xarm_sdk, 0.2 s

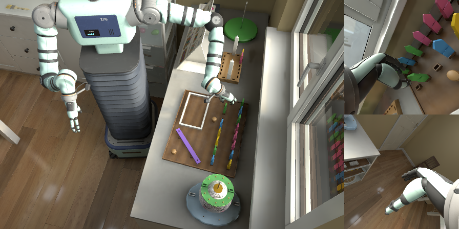R 456 -100 293, 0 0 -100, 100 0 0, 81, tips 13 -10 103, 18 89 104, 3 90 105. L 280 614 127, -24 8 -97, -32 -95 0, 27, tips 13 -20 104, 17 -59 106, 3 -59 105. Base. Camera 1122 331 1405, -52 -1 -85, 3 100 -3
right.set_servo_cartesian([455.9, -99.7, 293.2, -179.9, 0.1, 90.0])
right.set_gripper_position(850)
right.move_thumb(12.7, -10.3, 103.3)
right.move_index(17.8, 89.0, 104.3)
right.move_middle(3.4, 89.6, 105.3)
left.set_servo_cartesian([279.8, 614.2, 126.8, 179.9, 14.8, -18.6])
left.set_gripper_position(283)
left.move_thumb(13.0, -19.6, 104.3)
left.move_index(17.5, -58.9, 105.6)
left.move_middle(3.0, -59.1, 105.3)
base.move(0.0, 0.0, 0.0)

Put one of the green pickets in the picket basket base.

right.set_servo_cartesian([456.1, -99.7, 293.1, -179.9, 0.1, 90.0])
right.move_thumb(12.6, -10.3, 103.3)
left.set_servo_cartesian([279.7, 615.4, 114.9, 179.8, 15.3, -19.1])
left.set_gripper_position(188)
left.move_thumb(13.0, -24.6, 104.3)
left.move_index(17.5, -52.9, 105.7)
left.move_middle(3.0, -54.1, 105.3)
base.move(-0.1, 0.1, 0.0)
